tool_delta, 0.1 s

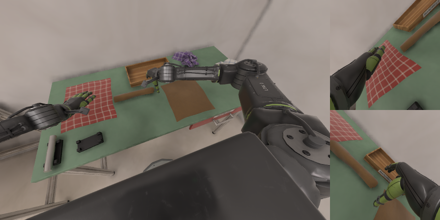R -70 478 485, -7 98 20, -52 -21 83, 96, tips 15 -12 123, 24 106 124, 6 106 125, -10 40 66, -21 39 59. L -387 483 291, -4 99 13, 18 14 -97, 30, tips 55 -104 74, 27 -143 97, 4 -153 101, -18 -145 97, -40 -123 85. Base. Head -20 58. Camera 1429, 0 85 53, 100 0 0

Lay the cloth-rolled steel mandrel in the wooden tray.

R505503500501500501500t500503501i500495501m500497500r500500500l500500500 L500500500t500500500i500500500m500499499r500500500l500500501 B500500500
